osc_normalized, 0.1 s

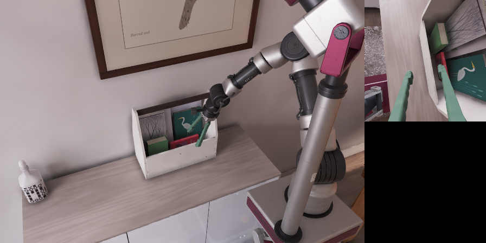R 563 239 232, 21 31 -93, 97 3 23, 70. Camera -354 688 1178, 71 -30 -64, -39 -92 0

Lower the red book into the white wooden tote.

[0.000, 0.003, 0.004, 0.000, 0.000, 0.000, -0.45]
